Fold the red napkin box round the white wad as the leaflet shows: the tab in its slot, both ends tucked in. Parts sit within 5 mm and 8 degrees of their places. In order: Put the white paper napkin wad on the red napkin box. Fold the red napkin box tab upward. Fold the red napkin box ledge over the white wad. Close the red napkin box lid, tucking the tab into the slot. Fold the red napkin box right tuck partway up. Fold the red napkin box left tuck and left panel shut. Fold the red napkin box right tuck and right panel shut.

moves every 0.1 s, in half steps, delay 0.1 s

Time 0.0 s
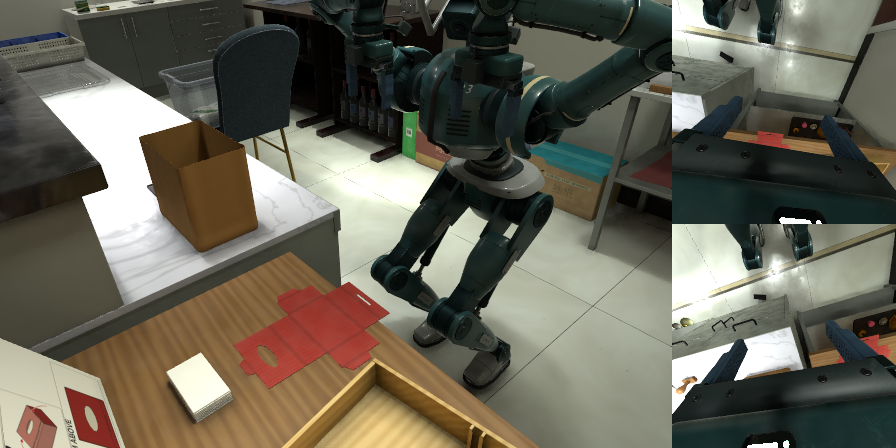C532 R514583510500600499555500417110e495542581 L561581458500600501556501417110e634546452

hold
B501501499
B502505496
B505510493
B508516489
B511521485
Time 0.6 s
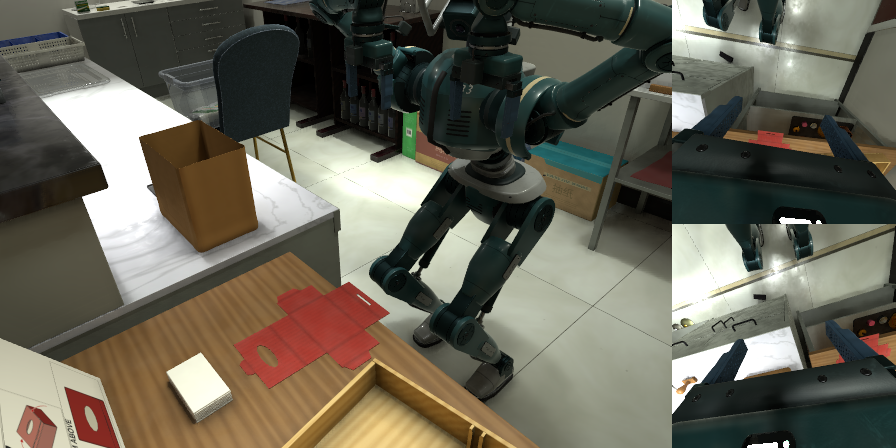C532 R514583508500600499554500416110e496542579 L560581456500600501555501416110e633546447

B513525482
B515529479
B516532477
B518534474
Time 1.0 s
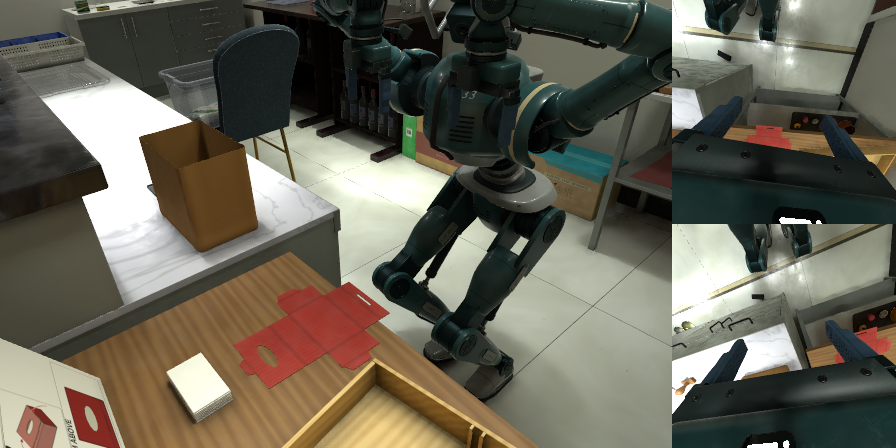C532 R513583501500600499550500413110e498542574 L556581447500600501551501414110e629546436

B519536473
B520537472
B520538472
B520538473
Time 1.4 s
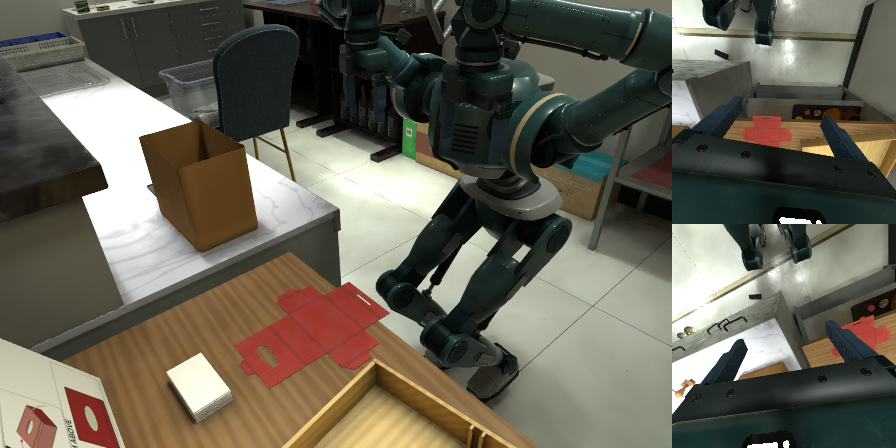C532 R510583489500600499542500409110e501542561 L548581431500600501543501410110e618546411

B519537473
B518535474
B517532476
B516529479
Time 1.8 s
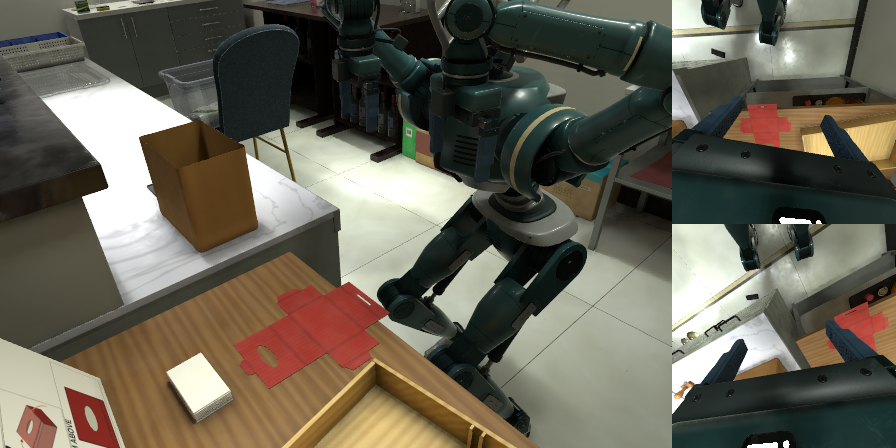C532 R507583479500600499536500407110e503542553 L541581419500600501537501407110e611546397

B514526481
B511522484
B508517488
B506512491
